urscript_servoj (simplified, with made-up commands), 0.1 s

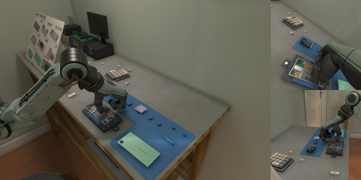R joints 53 4 127 21 -104 -23, 398 -280 21, -6 9 -99, 95 -31 -8, 3, tips 23 40 129, 24 72 131, 8 52 90, -13 48 79. Torso joints 554. Camera 40 -660 461, 67 48 -56, 58 -82 -2
servoj([0.9311, 0.0726, 2.2104, 0.3695, -1.8191, -0.4076])
rq_move(249)
set_thumb([0.023, 0.040, 0.129])
set_index([0.024, 0.072, 0.131])
set_middle([0.008, 0.052, 0.090])
set_ring([-0.013, 0.048, 0.079])
set_torso([0.554])

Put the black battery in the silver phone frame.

servoj([0.9308, 0.0622, 2.1968, 0.3673, -1.7960, -0.4165])
set_index([0.024, 0.071, 0.131])
set_middle([0.008, 0.053, 0.089])
set_ring([-0.013, 0.049, 0.080])
set_torso([0.561])
